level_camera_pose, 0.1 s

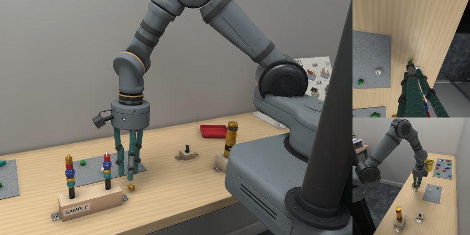R -105 474 712, -2 99 -10, 98 0 -20, 28. Camera 1393, 2 39 92, 100 -6 0
R474618428498599490598500480028

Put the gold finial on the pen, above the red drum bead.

R474619428498599490598500481028
